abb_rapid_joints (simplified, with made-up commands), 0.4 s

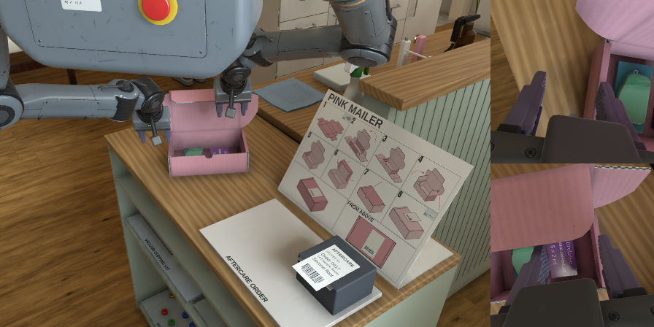R joints 48 20 -83 79 -33 -48 97, 543 -18 167, 49 14 -86, 30 -95 2, 56. L joints 7 23 -43 86 9 -60 54, 483 188 94, 47 13 -87, 26 -97 0, 56. Torso joints 707. Base. Camera -634 -249 801, 82 13 -56, 16 -99 1
T_ROB_R: MoveAbsJ [48.4,20.0,-83.2,79.4,-33.2,-48.1,96.9], v10, fine, tool0;
T_ROB_R: g_MoveTo 55.7;
T_ROB_L: MoveAbsJ [7.1,23.1,-43.4,86.3,8.6,-60.4,53.9], v10, fine, tool0;
T_ROB_L: g_MoveTo 56.3;
Set_torso [707.1];
Set_base [0.0,0.0,0.0];

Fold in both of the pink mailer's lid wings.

T_ROB_R: MoveAbsJ [52.4,22.4,-76.1,70.6,-51.1,-37.0,93.9], v300, fine, tool0;
T_ROB_L: MoveAbsJ [3.9,13.8,-10.8,92.1,-26.2,-76.0,46.3], v400, fine, tool0;
Set_base [-0.1,0.1,0.0];
